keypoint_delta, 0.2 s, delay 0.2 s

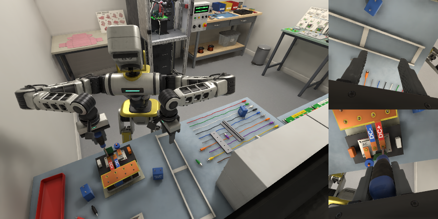R -278 572 408, 0 100 0, -87 0 -49, 29. L 17 568 426, 0 100 0, -48 0 88, 55. Base. Camera 807, 0 69 72, 100 0 0

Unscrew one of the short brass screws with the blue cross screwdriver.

R501498499476500470523500533 L500500500 B500500500
